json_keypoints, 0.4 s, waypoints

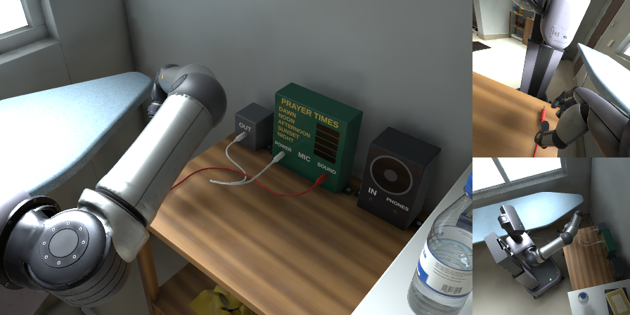R 427 -64 831, -24 -38 -89, -84 54 0, 17, tips 14 18 90, 14 60 91, 5 36 62, -8 34 55. Base. Camera -206 -471 1473, 73 28 -63, 34 -94 -1
{"arm": {"points": [455.7, -18.5, 938.4, 443.0, -74.3, 831.3, 411.3, -54.2, 831.1], "thumb": [14.0, 18.2, 90.4], "index": [13.8, 60.5, 91.3], "middle": [5.2, 36.1, 62.1], "ring": [-8.4, 34.0, 55.2]}, "base": [0.0, 0.0, 0.000]}

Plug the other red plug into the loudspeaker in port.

{"arm": {"points": [480.1, -38.8, 922.0, 432.9, -79.6, 817.8, 417.8, -45.4, 818.0], "index": [13.7, 60.4, 91.3], "middle": [5.2, 36.1, 62.2], "ring": [-8.5, 34.0, 55.3]}}
